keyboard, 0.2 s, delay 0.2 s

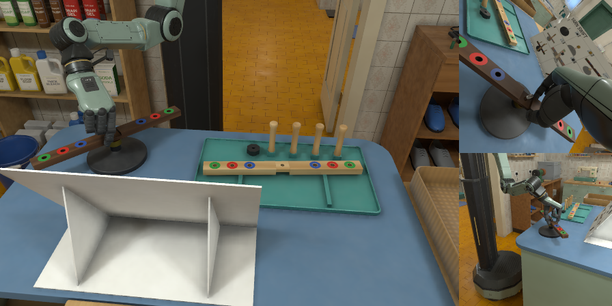R -331 546 782, -12 99 -9, 62 0 -78, 17, tips 20 31 148, 21 81 150, 9 54 75, -13 52 68. Camera 1480, 0 61 79, 100 0 0

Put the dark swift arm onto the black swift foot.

> z11 thumb 0 -6 0 index -1 6 0 middle 0 -1 6 ring 0 -1 4
